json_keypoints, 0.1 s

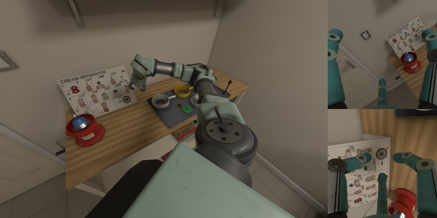R 588 -437 212, 53 -21 -82, -48 72 -50, 46, tips 0 -31 146, 27 15 146, -27 15 146. L 440 186 518, 80 -60 -9, -60 -80 3, 142, tips 0 82 147, 71 -41 147, -71 -41 147. Base. Head -52 45. Camera 77 -62 619, 43 -56 -71, -79 -62 0
{"right": {"points": [523.9, -411.1, 310.9, 603.2, -460.5, 228.7, 571.8, -413.0, 196.1], "thumb": [0.0, -31.0, 146.4], "index": [26.6, 15.4, 146.0], "middle": [-26.6, 15.3, 146.4]}, "left": {"points": [343.9, 257.6, 529.0, 391.2, 121.0, 520.7, 487.9, 251.0, 515.5], "thumb": [0.0, 82.0, 146.6], "index": [71.1, -41.0, 146.5], "middle": [-71.1, -41.0, 146.5]}, "base": [0.0, 0.0, 0.000], "head": [-0.906, 0.787]}

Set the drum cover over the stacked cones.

{"right": {"points": [524.6, -410.5, 310.8, 604.0, -460.2, 228.8, 572.3, -412.3, 195.9], "thumb": [0.0, -30.8, 146.4], "index": [27.1, 15.6, 146.0], "middle": [-26.7, 15.3, 146.4]}, "left": {"points": [344.6, 257.9, 528.8, 392.1, 121.4, 520.5, 488.6, 251.5, 515.1]}, "base": [-34.1, -42.2, -0.001], "head": [-0.905, 0.787]}
